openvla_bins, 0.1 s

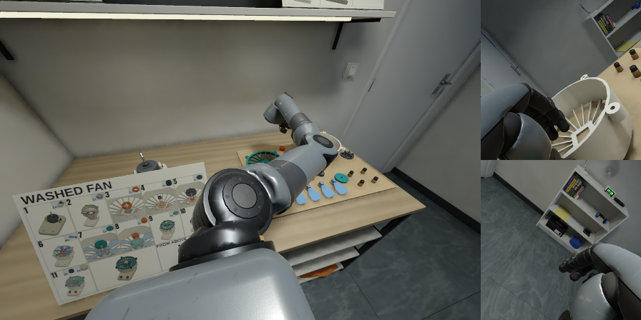R 439 380 -13, 0 77 63, 97 -15 19, 96, tips 17 -13 122, 29 106 123, 6 107 125, -18 107 121. L 311 -100 812, 34 68 65, -92 37 9, 33, tips 17 -22 124, 26 -72 125, 6 -72 125, -15 -72 121. Base. Head 76 40. Camera 552, 0 -77 -64

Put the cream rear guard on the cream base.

128 128 128 128 128 128 255 128 128 128 128 128 128 128 128 128 128 128 128 128 133 131 128 128 128 88 128 128 128 128 128 128 128 128 128 128 128 128 128 128 128 128 128
